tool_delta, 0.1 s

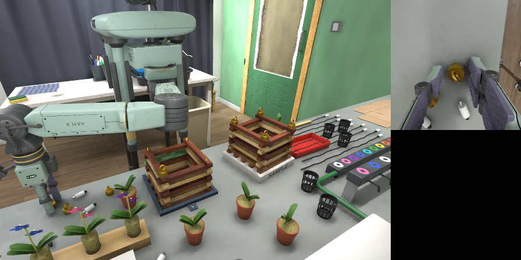R -410 449 443, 0 100 0, -42 0 91, 36. Base. Camera 471, -1 46 89, 100 1 0

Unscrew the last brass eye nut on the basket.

R500500473500500518500 B500500500
